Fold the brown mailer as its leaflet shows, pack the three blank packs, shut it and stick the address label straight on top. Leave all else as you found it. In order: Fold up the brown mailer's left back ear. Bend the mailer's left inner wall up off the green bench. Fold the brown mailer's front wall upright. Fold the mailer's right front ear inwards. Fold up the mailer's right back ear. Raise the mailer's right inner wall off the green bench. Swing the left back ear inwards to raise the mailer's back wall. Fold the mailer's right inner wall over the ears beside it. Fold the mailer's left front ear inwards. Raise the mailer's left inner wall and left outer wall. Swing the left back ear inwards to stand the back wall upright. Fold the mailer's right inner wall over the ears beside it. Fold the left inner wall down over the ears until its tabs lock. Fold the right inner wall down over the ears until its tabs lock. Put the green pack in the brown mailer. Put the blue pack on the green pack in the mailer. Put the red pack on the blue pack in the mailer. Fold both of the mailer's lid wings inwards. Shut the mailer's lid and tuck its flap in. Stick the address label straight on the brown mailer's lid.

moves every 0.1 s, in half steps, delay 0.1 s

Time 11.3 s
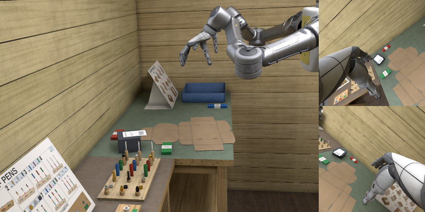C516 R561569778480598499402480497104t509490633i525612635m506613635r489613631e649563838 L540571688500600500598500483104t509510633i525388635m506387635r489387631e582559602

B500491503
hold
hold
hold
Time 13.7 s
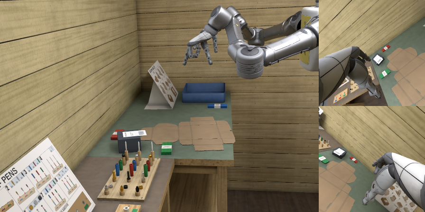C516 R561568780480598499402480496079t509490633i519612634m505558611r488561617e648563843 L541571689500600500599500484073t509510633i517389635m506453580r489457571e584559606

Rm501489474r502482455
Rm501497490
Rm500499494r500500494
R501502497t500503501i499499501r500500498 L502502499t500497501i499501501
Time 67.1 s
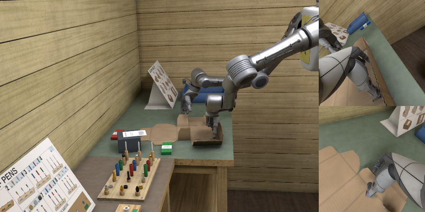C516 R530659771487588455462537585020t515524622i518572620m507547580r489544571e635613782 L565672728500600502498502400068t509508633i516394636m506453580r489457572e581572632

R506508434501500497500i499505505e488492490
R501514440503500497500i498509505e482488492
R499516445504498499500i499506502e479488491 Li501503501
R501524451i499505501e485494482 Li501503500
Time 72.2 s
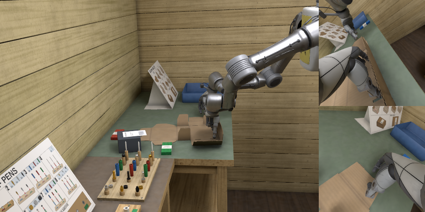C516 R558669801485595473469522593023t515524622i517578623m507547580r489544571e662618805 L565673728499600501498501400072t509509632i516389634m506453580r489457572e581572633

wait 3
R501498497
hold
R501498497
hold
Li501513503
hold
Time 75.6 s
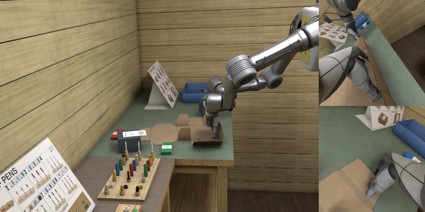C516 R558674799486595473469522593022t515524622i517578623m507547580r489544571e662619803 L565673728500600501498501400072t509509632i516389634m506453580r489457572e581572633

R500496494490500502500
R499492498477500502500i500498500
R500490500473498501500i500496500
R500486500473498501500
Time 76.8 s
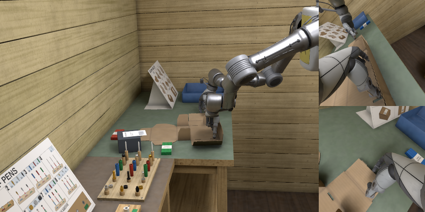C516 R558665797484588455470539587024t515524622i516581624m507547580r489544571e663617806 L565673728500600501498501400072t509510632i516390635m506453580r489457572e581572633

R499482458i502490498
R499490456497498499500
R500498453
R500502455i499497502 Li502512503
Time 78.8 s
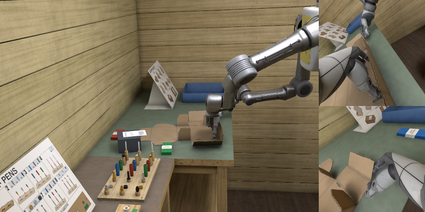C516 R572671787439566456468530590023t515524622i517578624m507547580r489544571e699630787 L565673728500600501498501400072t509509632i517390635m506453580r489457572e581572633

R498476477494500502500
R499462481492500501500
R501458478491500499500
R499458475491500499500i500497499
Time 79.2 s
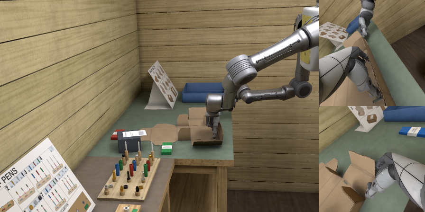C516 R571667782438563453468534588024t515524622i517580624m507547580r489544571e698631786 L565673728500600501498501400072t509510632i516390635m506453580r489457572e581572633

R498462471490498502500
R499466468490498502500i501496499e492500501
R499470464494500500500e490500495
R498474460496500500500i501496500
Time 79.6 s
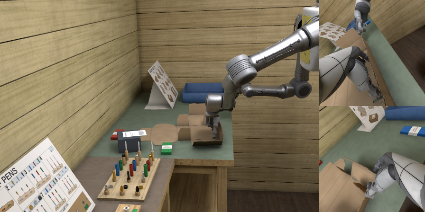C516 R570658777438559449468540586024t515524622i517580623m507547580r489544571e698631785 L565673728500600501498501400072t509510632i516390635m506453580r489457572e581572633

R499480456i500496500
R498486454i500496500
R499492456i499498500
R500494460
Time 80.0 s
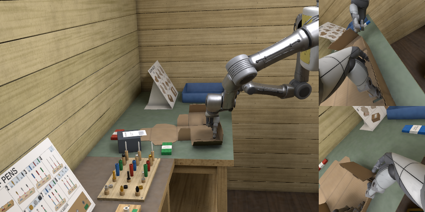C516 R570653769438559448468541585022t515524622i518576623m507547580r489544571e696632781 L565673728500600501498501400072t509510632i516390635m506453580r489457572e581572633

R502498470i499500501
R502500489i499501501
R502508523e500496523
R502516552i499502500
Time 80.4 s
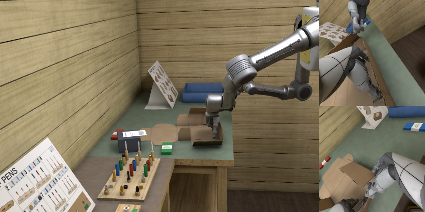C516 R570652763438559448468541585021t515524622i517575623m507547580r489544571e695633777 L565673728500600501498501400072t509510632i516390635m506453580r489457572e581572633

R503524565502500499500
R503530565506500500500i499502500 L504514494
R502524557508500499500 L504508494
R506514545508500499500e504492528 L504500494
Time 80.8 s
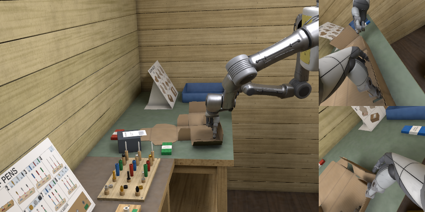C516 R570657775438560449468540586023t515524622i517577623m507547580r489544571e697631784 L565673728500600501498501400072t509509632i516390635m506453580r489457572e581572633

R522504524506500500500e520494518 L504494494
R541500506e536496504 L504488494
R550496497i500499500e544496497 L504474494t500502501i501505501
R549494495i500499500e542494497 L503462497t499504500i500497499
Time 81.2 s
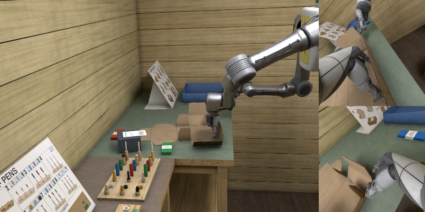C516 R574659782439562451468536587023t515524622i517578623m507547580r489544571e702630788 L565671728500600500498500400063t509506633i517400637m506453580r489457572e580571632

R531496497i500501500 L504472499i499489498
Ri500501500 L502488499i499488497
R500500500
L500500500
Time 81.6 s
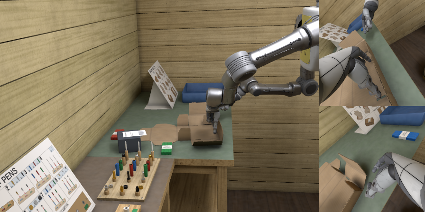C516 R581658781438562452468536587023t515524622i517578623m507547580r489544571e708629788 L566666727500600500498500400071t509510633i517391635m506453580r489457572e579567631

hold
hold
hold
hold
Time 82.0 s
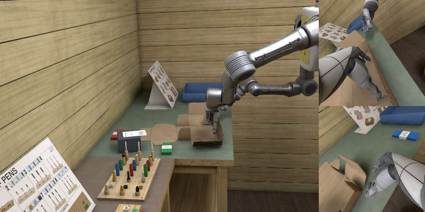C516 R581658781439562451468536587023t515524622i517578623m507547580r489544571e708629788 L566666727500600500498500400073t509510633i517388634m506453580r489457572e579567631

hold
hold
hold
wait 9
R506474483516476498500t500497500i500502500 L486492492500498504500t501496501i500506501
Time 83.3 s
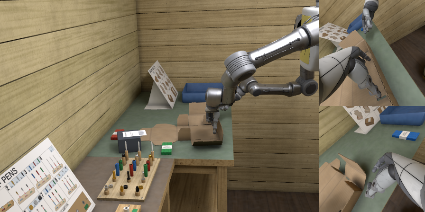C516 R581659781439562451468536587023t515524622i517578623m507547580r489544571e708629788 L566666727500600500498500400073t509510633i517388634m506453580r489457572e579567631

R511448466533452498500t499494501i499506501 L468488484498496507500t501493501i499509501
R511440462539442496500t498491505i499509505e472460604 L461486482498496507500t502490500i500511500
R506446459539440496500t498489508i500510508e456454606 L462484484499494509500t502490500i500510500
R492456456539438496500t497487509i500509509 L460484483499494509500t502491500i500510497
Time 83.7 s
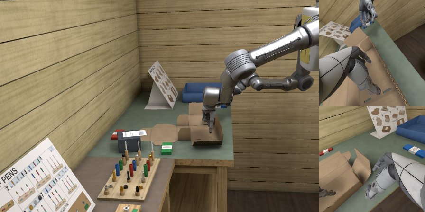C516 R583649775456575450441518578035t514516626i516586627m507547580r489544571e706624801 L559664724496600499500499400057t510500634i516400635m506453580r489457572e579566629

R480466452538438494500t498491507i501504506 L461486480499494509500t502491497i500510494
R468480448538440494500t499496503i500504503 L461486482499494509500t502490493i500510491
R456490444539440496500t500499501 L463486482498494507500t503490490i500509491
R451498443539440496500 L461484482499496509500t502490492i500509495
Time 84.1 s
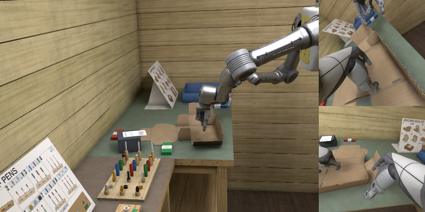C516 R579645765480590460412501548049t511506634i516595635m507547580r489544571e690616817 L550661721490599497505498400037t513487629i517415627m506453580r489457572e579565626

R450500444537440495500t500501500e375452525 L461484482499496509500t502491495i500504498
R449500442537440495500t500501500 L461486482499494509500t500499498i500503500
R449502442539440496500 L461486482499494509500
R450512440535444498500 L463486482499496509500t500501500i500501500
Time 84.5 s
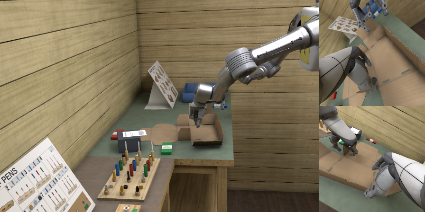C516 R568646754496598483400497505049t511507634i516596635m507547580r489544571e664607822 L540658717484599496509497400026t515480622i517421624m506453580r489457572e579563625

R449526436529454498500 L463484482497494510500t500498500
R445550431516472498500 L463484482496494508500t501496500
R447572432 L463484482498494507500t500499499i500502499
R468574454e473526439 L461484482499494509500t500497499i501505498m500500499r500499498
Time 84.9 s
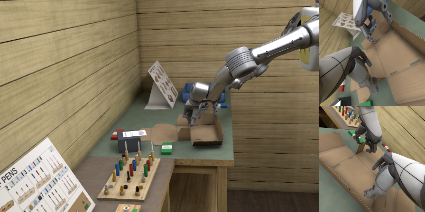C516 R556655741501600500403501477049t511507634i516596635m507547580r489544571e644603813 L531655714478597493513496401024t515478622i517422624m506453580r489457572e579562623

R491564482501500502500 L467486485499496509500t500501500i500500499m501500500r500500499
R502552499 L482490492t500499501i500498501m500500501
R505540502 L496494500m500500501r500500501
R503528501
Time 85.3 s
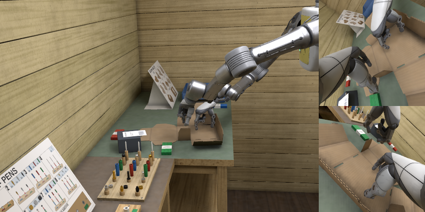C516 R554668737501600500403501477049t511507634i516596635m507547580r489544571e641607804 L525653711474596493516497401023t515478622i517423623m507453580r489457571e579561622

R502522499 Lt500499500
R501518497
R502516499
R504518500
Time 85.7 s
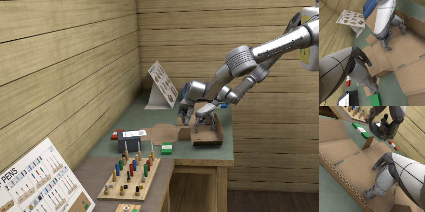C516 R553672737499600500403500477049t511506634i516594635m507547580r489544571e643609803 L525653711474596492516497401023t515477622i517422624m507453581r489456571e579561623

hold
Ri501502500
hold
hold
hold
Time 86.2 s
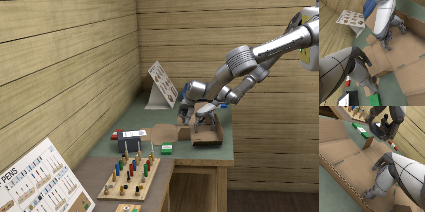C516 R553672737500600500403500477049t511505634i516595635m507547580r489544571e642609802 L525653711474596492516497401023t515477622i517422624m507453581r489456571e579561623

hold
Rt500502500i501503500
hold
Ri501504501
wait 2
L492524495t501496500i500504500e499508515
Rt500502501 L486548490t501495500i500505500e501520525
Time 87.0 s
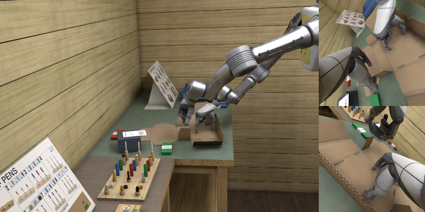C516 R553672737499600500403499477049t511506634i516595636m507547580r489544571e643610802 L525653711474596493516497401022t515476622i517422624m507453581r489456571e579561623

L485552493t501495500i501505500e502528529
Ri501505500 L489542498t501495500i501505500e501524527
Ri501505499 L493530498t501495500i501505500e501518521
Rt500507500i501497500m500500499r500500499 L498518501t501495500i500505500e503512514
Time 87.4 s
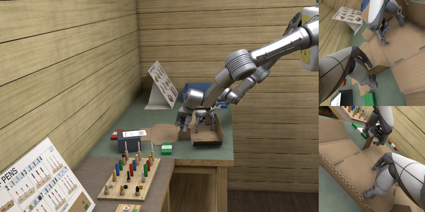C516 R553672737499600500403499477049t511506634i516594636m507547580r489544571e643609802 L522664710474596492516496401012t516470622i518429624m507453580r489456571e579565628

Rt500513500i501490500m500500496r500500497 L502508499t501495500i500505500e501506508
Rt501517499i501485500r500500497 L502502499t501495500i500505500e500502504
Rt501515500i501488500m500500497r500500497 Lt501495500i501505500e500500504
Rt500512500i501490500m500500497r500500497 Lt501495500i501506500
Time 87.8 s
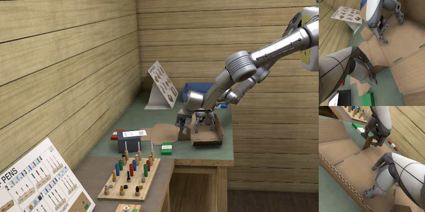C516 R553672737499600500403499477046t512508634i516593636m507547576r489544569e642609802 L522666710474596493516497401003t517463622i518435624m507453580r489456571e579567629

Rt500506500i501494500m500500497r500500497 Lt501495500i501506500
Rt500504500i501497500m500500497r500500497 Lt500498500i500506500
Rt500502500i501499500m500500497r500501497 Li500503499
Rt500501500i501500500m500500499r500501499 Lt501493498i501505497m500500499r500500499
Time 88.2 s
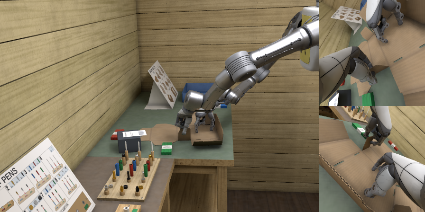C516 R553672737500600500403500477044t512509634i516592635m507547573r489544565e642609802 L522666710474596492516497401000t518460623i519442624m507453581r489456571e580567629

Rt499500500m500500501r500501501 L509494501500500504500t502485494i503512492m500500496r500500497
Ri500501500m500500503r500500503 L518488502499500509500t503478489i504518487
Rt499499500m500500503r500499503 L526488501500500513500t502477488i502518487m500500497r500500497
Rm500500503r500499503 L530486502501498515500t503477488i501519488m500500497r500500497
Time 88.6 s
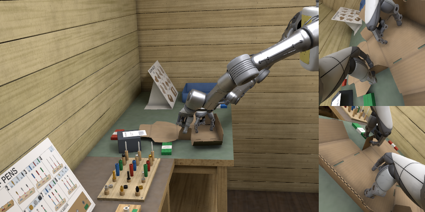C516 R553672737500600500403500477045t512509634i516592635m507547574r489545566e642609802 L523664710470595492516497401000t518458623i522444622m507452577r489456569e581570626

Ri500502500m500500503 L535488502502498516500t503476488i503519488m500500497r500500497
Rr500500502 L537490503501500519500t503476488m500500497r500500497
Rm500500502 L544494503501500521500t503477488m500500497r500499497
Rt500501500 L548500504501500521500t503478488m500500497r500499497
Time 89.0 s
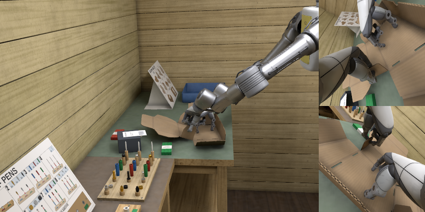C516 R553672736499600500403499476047t511506634i517590635m507547577r489544569e643609802 L530662710458590492516499401000t518457622i520444623m507452573r489456565e588581618

Ri499505500r500500501 L550510503501500521500t503478489m500500497r500499497
L552520502501500521500t503478489m500500497e555566486
Rm500500501 L548528502501500521500t502478489r500499498e556564490
L540532500501500519500t502478489e554562497
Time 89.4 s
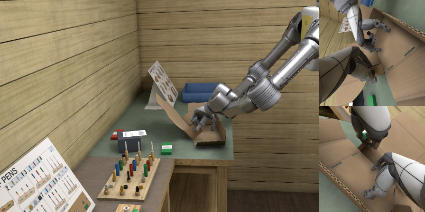C516 R553672736499600500403499476047t511506633i517591635m507547578r489544570e643609802 L538662711444582493516503401000t518457622i520444623m507451569r489455561e599593612

L529534498499500513500t502478489m500500499r500499499e547552500
L518530498499500509500t502478489e537540503
L508524497500500504500t502478490e523524504
Lt502478490e510510505
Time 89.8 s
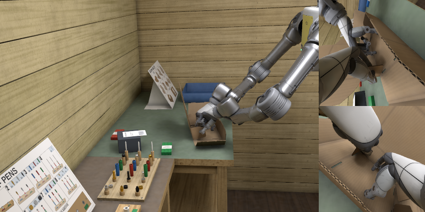C516 R554672736499600500403499476047t511506633i517591635m507547579r489544570e642609802 L544665711436576493516505401000t518457622i520444623m507451568r489454560e608603612

Lt502478490
Lt502478490
L497512497t502478490
L501514497t502478490
R502516506 L506516498t502478490
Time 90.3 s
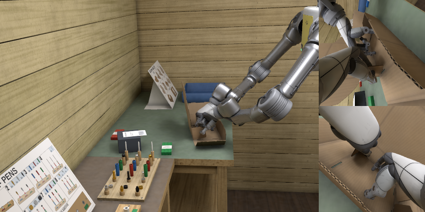C516 R553672736499600500403499476047t511506633i517591635m507547579r489544570e642609802 L544666711436576494516505401000t518457622i520444623m507451568r489454560e609604612

R502510506 L508516499t502478490
R502502506 L510514498t502478490
R501496504 L508510499500500500500t502478489
R501488504 Lt502478489
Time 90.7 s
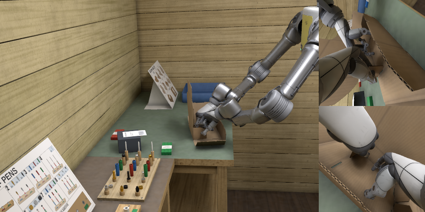C516 R553672736500600500403500476047t511507633i517592635m507547579r489544570e643609802 L546667711436576493516505401000t518457622i520444623m507451568r489454560e611605611

R503470501i500502500m500500501r500500502 L504506499t502478489
R504460499t500499500 Lt502478489
R502472499 Lt502478489
Lt502478489
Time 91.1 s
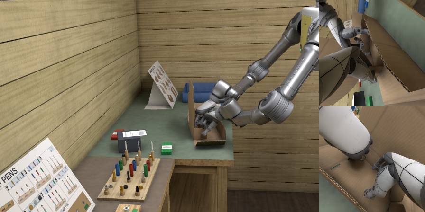C516 R554667737500600500403500477049t511507634i517595635m507547580r489544571e642608804 L546667711435576493516505401000t518457622i520444623m507451568r489454560e611606611

Lt502478489
R502498499 Lt502478489
Lt502478489
L504500499t502478489
L502496499t502478489
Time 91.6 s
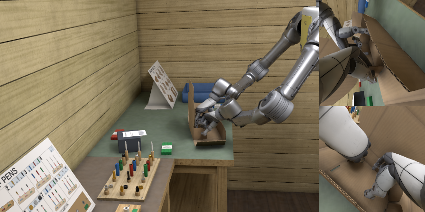C516 R554665737500600500403500477049t511506634i517596635m507547580r489544572e642607804 L546667711435576494516505401000t518457622i520444623m507451568r489454560e611606611

L502496499t502478489
Lt502478489
Lt502478489
Lt502478489
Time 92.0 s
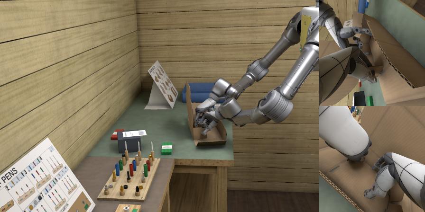C516 R553666737500600500403500477049t511506634i517596635m507547580r489544572e642607804 L546667711435576493516505401000t518457622i520444623m507451568r489454560e611605611

R503492503t501503498i500497498 Lt502478489
R507454519500504504500t502506495i500493495e501484527 Lt502478489
R515418541498508507500t502509492i499491492e512474551 Lt502478489
R530422574499510509500t503509491i500491491e537472572 Lt502478489
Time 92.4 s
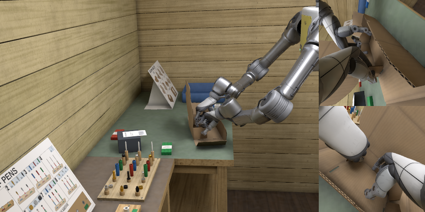C516 R554662739499600500402499478043t512510631i517591633m507547580r489544572e642606807 L546667711436576494516505401000t518457622i520444623m507451568r489454560e611605611

R540446603499508509500t501506498i500498500r500500499 Lt502478489
R543458616498508507500t500510499i501491499m500500498r500500497 Lt502478489i504519487
R542460621498508507500t500499500i500498497m500500501r500499500 Lt502478489
R544460618498508507500t500499497m500500501e580450579 Lt502478489
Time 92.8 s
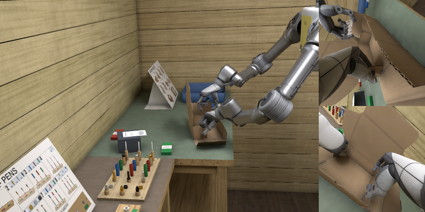C516 R561648758492600499402492485028t514520625i516582628m507547579r489544570e654600824 L546667711436576493516505401000t518457622i520444623m507451568r489454560e611605611

R544464618499510509500t500498497i500502498r500500501e580444573 Lt502478489
R541482613499512509500e585458556 Lt502478489
R537512601499512509500t500501500e585482533 Lt502478489
R525562563500510511500e567528492 Lt502478489
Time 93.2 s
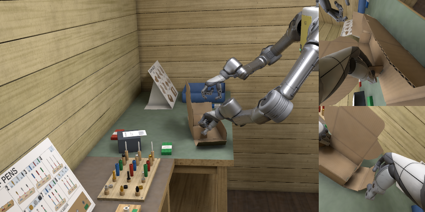C516 R569641783485599499401485492028t515520622i517581623m507547580r489543571e673590839 L546667711435576493516505401000t518457622i520444623m507451568r489454560e611605611

R513600525499508509500 Lt502478489
R505576502500506504500 Lt502478489
R501528497 Lt503478489
Lt503478489
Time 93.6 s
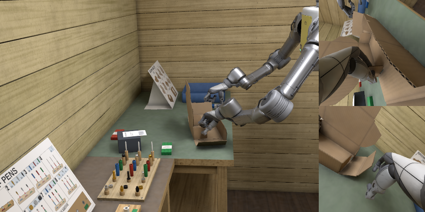C516 R572656792480598499402480498028t515520622i517581623m507547580r489543571e684598835 L546666711436576493516505401000t518457622i520444623m507451568r489454560e611605611

R503500497 Lt503478489
Lt503478489
Lt503478489
R501498487501500504500 Lt503478489
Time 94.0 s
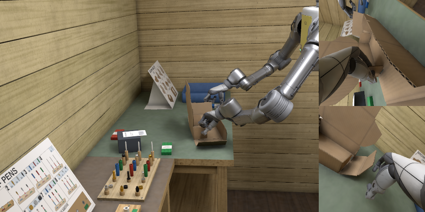C516 R572657792480598499402480498028t515520622i517581623m507547580r489543571e684598835 L546666711435576493516505401000t518457622i520444623m507451568r489454560e611605611

R502496465501498508500 Lt503478489
R503492450500498511500 Lt503478489
R503488450500498513500 Lt503478489
R502488454501500515500 Lt503478489
